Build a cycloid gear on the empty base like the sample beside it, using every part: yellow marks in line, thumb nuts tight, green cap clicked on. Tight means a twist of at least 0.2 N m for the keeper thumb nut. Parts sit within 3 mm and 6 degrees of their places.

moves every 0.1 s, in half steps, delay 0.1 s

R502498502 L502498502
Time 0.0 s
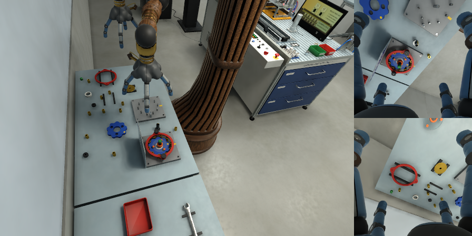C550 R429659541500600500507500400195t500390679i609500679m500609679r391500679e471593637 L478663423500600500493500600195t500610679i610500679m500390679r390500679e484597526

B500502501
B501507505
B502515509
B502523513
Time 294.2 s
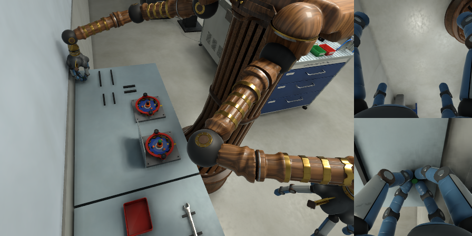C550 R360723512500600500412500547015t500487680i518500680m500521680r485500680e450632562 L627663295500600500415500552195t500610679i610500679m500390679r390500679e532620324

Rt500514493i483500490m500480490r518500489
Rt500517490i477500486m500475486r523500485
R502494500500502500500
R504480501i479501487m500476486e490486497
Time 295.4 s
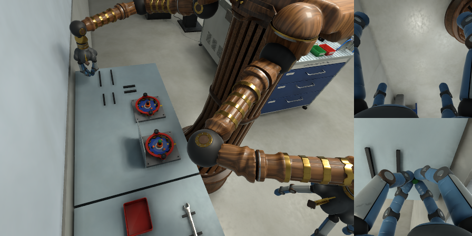C550 R382703501498600500406498535011t500489679i517500678m500520679r487500679e455624575 L627663295500600500415500552195t500610679i610500679m500390679r390500679e532620324

R611490445501464496500e509506509
R611494443500462498500e504504503
R613498444500460498500e500504498
R613500444501458496500e495506491
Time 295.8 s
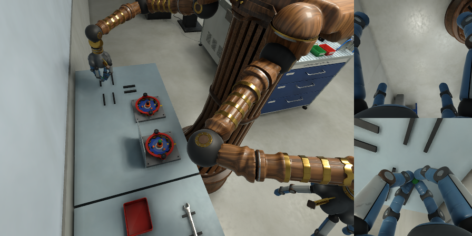C550 R406701489498600500400498508011t500489679i517500678m500520679r487500679e458625579 L627663295500600500415500552195t500610679i610500679m500390679r390500679e532620324

R611500443499456496500e490504484
R611500443498456498500i479502487
R613500444500458498500
R613500444500460498500
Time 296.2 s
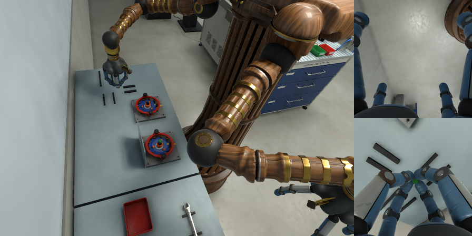C550 R430702476498600500403499476011t500489679i517500678m500520679r487500679e457625578 L627663295500600500415500552195t500610679i610500679m500390679r390500679e532620324

R611500443500460498500e474508458
R611500445501464496500e469506449
R609500447500468498500e468510441
R602500450498472498500e473516437
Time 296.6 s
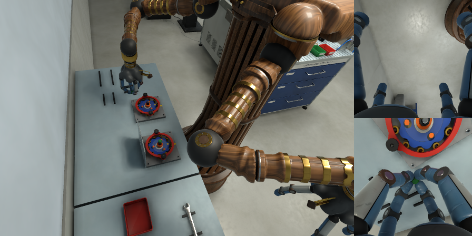C550 R454702464499600501414499450011t500489679i517500678m500520679r487500679e452627569 L627663295500600500415500552195t500610679i610500679m500390679r390500679e532620324

R591498455498478498500
R572498466500484498500
R554500476500490498500
R530500488t500515491i479503487r522501486
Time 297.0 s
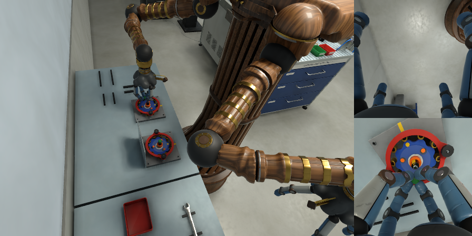C550 R472702454499600500422500437011t500489679i517500678m500520679r487500679e447631556 L627663294500600500415500552195t500610679i610500679m500390679r390500679e532620324

hold
hold
hold
hold
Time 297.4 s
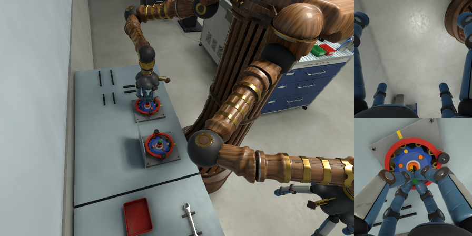C550 R475702453500600500423500436011t500489679i517500678m500520679r487500679e446632553 L627663295500600500415500552195t500610679i610500679m500390679r390500679e532620324

R500500502500498500500
Rm501475485
R500500502
hold
hold
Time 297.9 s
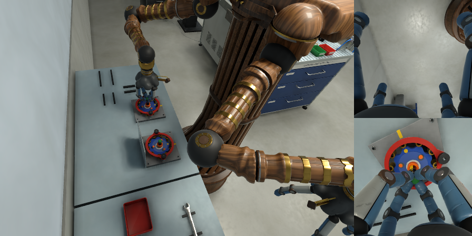C550 R474702453500600500424500436011t500489679i517500678m500520679r487500679e446632553 L627663294500600500415500552195t500610679i610500679m500390679r390500679e532620324

R503506507
R505514509
R503516508
R501516504
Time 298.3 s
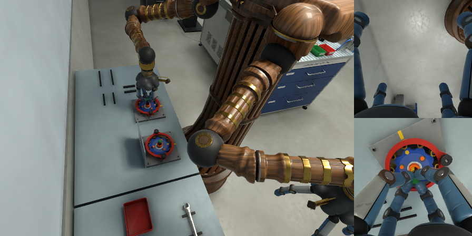C550 R475704454500600500424500436011t500489679i517500678m500520679r487500679e447633554 L627663295500600500415500552195t500610679i610500679m500390679r390500679e532620324

R502514502
R502512502
R500508502
R500506502
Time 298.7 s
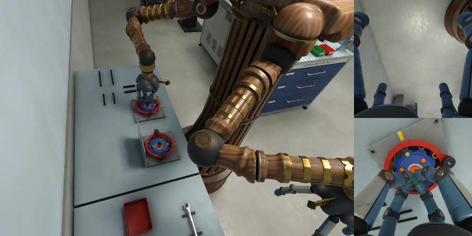C550 R475707454500600500424500436011t500489679i517500678m500520679r487500679e447634555 L627663294500600500415500552195t500610679i610500679m500390679r390500679e532620324

R500510502
R500512502
hold
hold
hold
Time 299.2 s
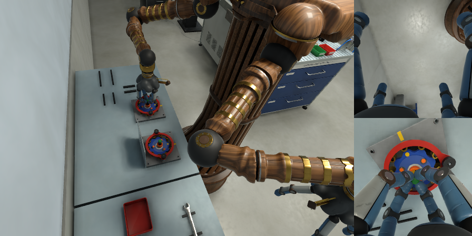C550 R475707454500600500424500436011t500489679i517500678m500520679r487500679e448635555 L627663294500600500415500552195t500610679i610500679m500390679r390500679e532620324

R500504502
R500498502
R500496502
R500494502
R500492502
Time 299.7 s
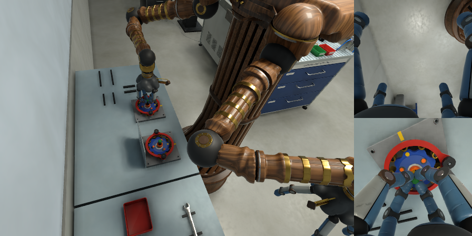C550 R475707454500600500424500436011t500489679i517500678m500520679r487500679e448635555 L627663294500600500415500552195t500610679i610500679m500390679r390500679e532621324

Rt500514492i479504488m502475485r521502487
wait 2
R500498502t500507496i489502494m501487493r511501494
R500500502t500501500i499500500m499500500r501500500
R500500502500502500500t500499500i501500500m500501500r499500500
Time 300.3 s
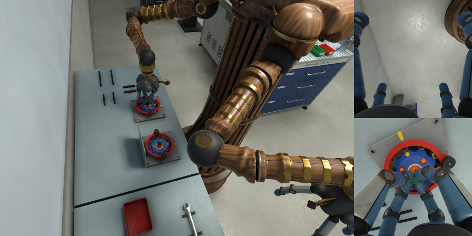C550 R475707454500600500424500436012t500488679i518500679m500520679r486500679e448635555 L627663295500600500415500552195t500610679i610500679m500390679r390500679e532620324

Rt500499500i501500500m500501500r498500500
Rt500498499i502500499m500501499r498500499
Rt500498499i502500499m500502499r498500499
R502498502t500487500i509500499m500508499r492500499
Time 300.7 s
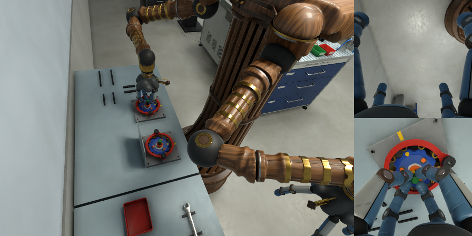C550 R475707454500600500423500436017t500486679i520500679m500522679r484500679e448635555 L627663294500600500415500552195t500610679i610500679m500390679r390500679e532620324

R502492502t500484499i515500499m500513500r487500500
R502476502t500482499i517500500m500516500r482500500e492484497
R502458500t500484500i518500501m500518501r481500501e488478496
R502438500t500485501i515500501m500516500r482500501e485470494
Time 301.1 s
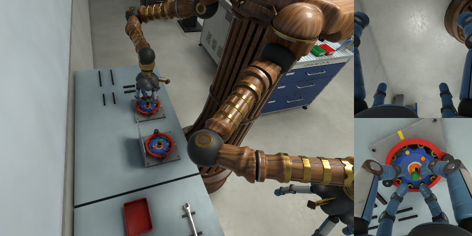C550 R475703454500600500423500436048t500468678i535500678m500536679r470500678e447633555 L627663295500600500415500552195t500610679i610500679m500390679r390500679e532620324

R502420502i509500500m500510500e481460493
R505412505t500495500i503500500m500503500
R509414505500500500500i499500500m500498500r498500500
R515430506
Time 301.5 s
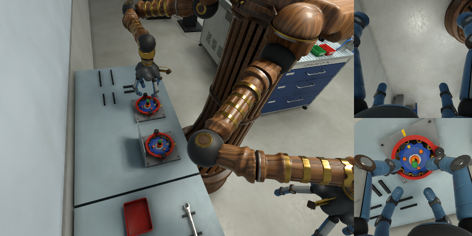C550 R475686455500600500423500436072t500455679i546500679m500547679r455500679e444625553 L627663294500600500415500552195t500610679i610500679m500390679r390500679e532620324

R519450507i499500500e483454489
R515474506e487460492
hold
hold
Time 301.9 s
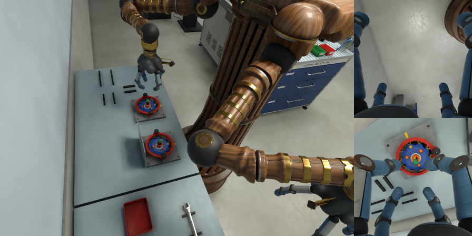C550 R478677455500600500423500436070t500455679i545500679m500545679r455500679e441617552 L627663294500600500415500552195t500610679i610500679m500390679r390500679e532620324

hold
hold
hold
hold
